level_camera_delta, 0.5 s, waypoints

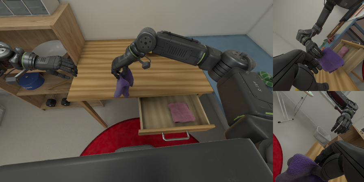R -75 380 321, -9 100 -1, -99 -9 -12, 3, tips 11 32 104, 18 47 106, 3 48 106, -11 41 103, -23 42 92. L -282 350 302, 42 90 13, -90 43 -4, 31, tips 13 -18 104, 18 -61 105, 3 -61 105, -11 -61 102, -23 -63 91. Base. Head -6 57. Camera 1332, 0 84 54, 100 0 0

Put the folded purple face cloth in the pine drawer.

R528518406499504507497t505528486i499482492m500490495r500498499l500500500 L500500500500500500499t500500500i500500500m500500500r500501500l500500500 B500500500 E500499
